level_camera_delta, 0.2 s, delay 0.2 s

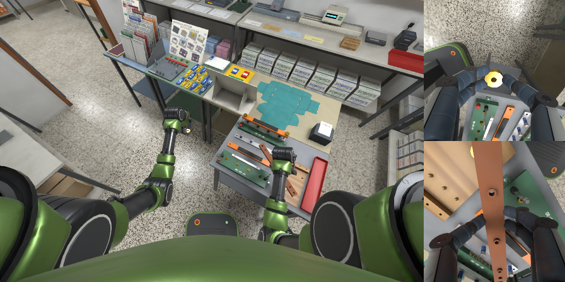R 371 825 305, -1 100 0, -92 -1 -40, 23, tips 0 -20 144, 12 20 146, -12 20 147. L -150 779 527, 0 100 0, 37 0 93, 18, tips 0 20 145, 12 -15 147, -12 -17 146. Base. Camera 961, 0 87 50, 100 0 0

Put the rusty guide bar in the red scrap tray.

R602525476500541499485t500529486i500477490m500475489 L500500500500500500485t500490497i500508498m500509497 B500500500
